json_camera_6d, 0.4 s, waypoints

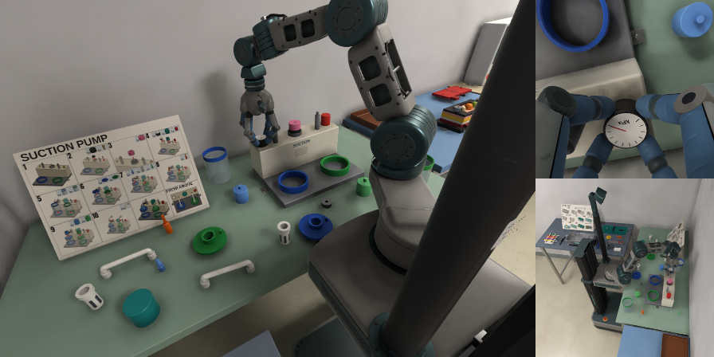R -23 -136 827, 9 80 59, -85 -25 47, 39, tips 0 -27 157, 28 0 157, 0 31 157, -30 0 157. Base. Camera 534, -9 -80 -59
{"arm": {"position": [-0.023, -0.136, 0.827], "rotation": [-0.525, 0.540, -0.657, -0.846, -0.252, 0.470], "gripper": 0.039, "thumb": [0.000, -0.027, 0.157], "index": [0.028, 0.000, 0.157], "middle": [0.000, 0.031, 0.157], "ring": [-0.030, 0.000, 0.157]}, "base": [0.000, 0.000, 0.000]}

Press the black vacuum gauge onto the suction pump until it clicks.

{"arm": {"position": [-0.026, -0.152, 0.814], "rotation": [-0.526, 0.539, -0.658, -0.846, -0.249, 0.472], "gripper": 0.080, "thumb": [0.000, -0.053, 0.157], "index": [0.051, 0.000, 0.157], "middle": [0.000, 0.054, 0.157], "ring": [-0.052, 0.000, 0.157]}, "base": [0.000, 0.000, 0.000]}
